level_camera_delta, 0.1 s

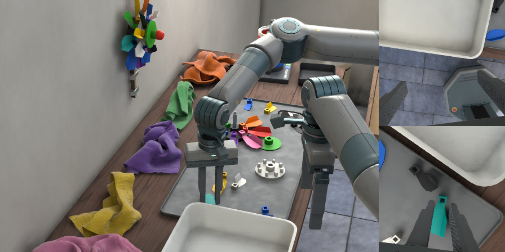R 55 1004 1327, 0 100 0, -99 0 -13, 27. L 259 821 1073, 0 100 0, 3 0 100, 128. Camera 1048, 0 51 86, 100 0 0

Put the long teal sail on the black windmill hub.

R500503500500500500500 L500500500
